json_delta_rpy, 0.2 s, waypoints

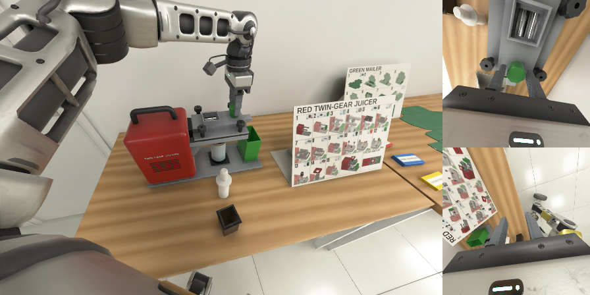R 380 -300 357, 0 1 -100, -91 -42 0, 38. L 554 119 258, 0 1 -100, 86 51 1, 43. Base. Head 18 45. Camera 117 25 513, 67 22 -71, 31 -95 0

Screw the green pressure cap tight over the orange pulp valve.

{"right": {"position": {"x": -0.1, "y": 0.0, "z": 0.0}, "rotation": {"roll": -0.1, "pitch": 0.1, "yaw": 0.5}}, "left": {"position": {"x": -0.1, "y": -0.3, "z": 0.7}, "rotation": {"roll": 0.0, "pitch": 0.1, "yaw": 0.4}, "grip": 0.03}, "base": {"forward": 0.5, "left": -0.2, "turn_left": 0.0}}
